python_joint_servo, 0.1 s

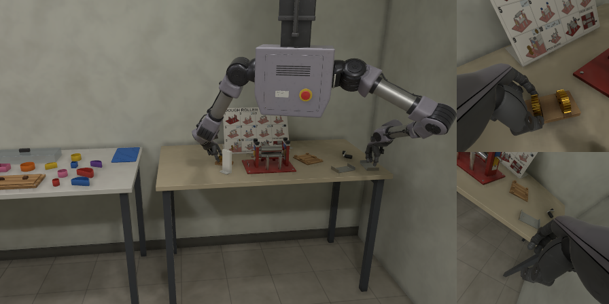R joints -45 62 126 27 -32 25, 321 -386 157, 0 0 -100, 94 34 0, 36, tips 15 21 125, 23 72 126, 5 72 125, -11 40 66, -27 38 59. L joints 12 29 66 60 -50 -13, 507 432 34, -1 -40 -91, -100 -7 4, 20, tips 13 -22 124, 23 -70 125, 5 -44 69, -11 -40 60, -27 -37 55. Torso joints 607. Base. Camera -1502 -75 822, 92 21 -34, 22 -98 0
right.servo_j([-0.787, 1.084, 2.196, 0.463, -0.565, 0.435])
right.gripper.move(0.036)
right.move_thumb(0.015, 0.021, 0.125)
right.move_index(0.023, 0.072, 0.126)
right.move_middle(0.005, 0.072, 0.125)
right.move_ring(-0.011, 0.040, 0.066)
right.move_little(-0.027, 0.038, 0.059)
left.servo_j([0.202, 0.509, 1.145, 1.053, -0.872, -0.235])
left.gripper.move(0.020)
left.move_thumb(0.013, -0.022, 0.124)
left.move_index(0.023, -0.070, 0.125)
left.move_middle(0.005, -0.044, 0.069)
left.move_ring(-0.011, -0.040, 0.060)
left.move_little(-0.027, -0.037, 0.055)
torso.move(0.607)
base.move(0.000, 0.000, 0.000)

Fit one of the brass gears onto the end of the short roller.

right.servo_j([-0.786, 1.082, 2.196, 0.464, -0.567, 0.433])
right.move_ring(-0.012, 0.040, 0.066)
left.servo_j([0.177, 0.530, 1.217, 1.041, -0.894, -0.178])
left.gripper.move(0.005)
left.move_thumb(0.016, -0.038, 0.120)
left.move_index(0.022, -0.055, 0.121)
left.move_middle(0.005, -0.044, 0.067)
left.move_ring(-0.011, -0.040, 0.058)
left.move_little(-0.027, -0.037, 0.053)
